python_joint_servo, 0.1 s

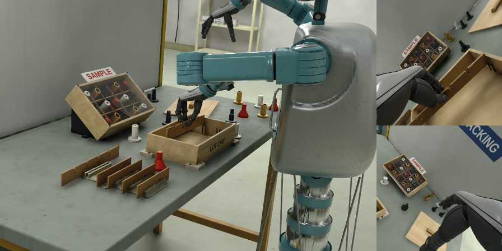R joints 135 77 -100 119 85 -81 42, 452 -350 348, 0 0 -100, 100 0 0, 96, tips 15 -12 123, 21 106 124, 4 106 125. L joints 89 9 -103 107 37 -85 95, 456 -32 91, 7 6 -100, -98 18 -6, 0, tips 16 -40 124, 23 -53 126, 7 -53 125. Torso joints 310. Base. Camera -40 1622 628, 27 -91 -30, -95 -31 8
right.servo_j([2.350, 1.344, -1.750, 2.071, 1.491, -1.421, 0.732])
right.gripper.move(0.096)
right.move_thumb(0.015, -0.012, 0.123)
right.move_index(0.021, 0.106, 0.124)
right.move_middle(0.004, 0.106, 0.125)
left.servo_j([1.554, 0.163, -1.802, 1.876, 0.647, -1.479, 1.651])
left.gripper.move(0.000)
left.move_thumb(0.016, -0.040, 0.124)
left.move_index(0.023, -0.053, 0.126)
left.move_middle(0.007, -0.053, 0.125)
torso.move(0.310)
base.move(0.000, 0.000, 0.000)

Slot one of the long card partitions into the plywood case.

left.servo_j([1.554, 0.164, -1.803, 1.876, 0.645, -1.479, 1.652])
left.move_thumb(0.017, -0.059, 0.116)
left.move_index(0.022, -0.043, 0.121)
left.move_middle(0.005, -0.045, 0.121)
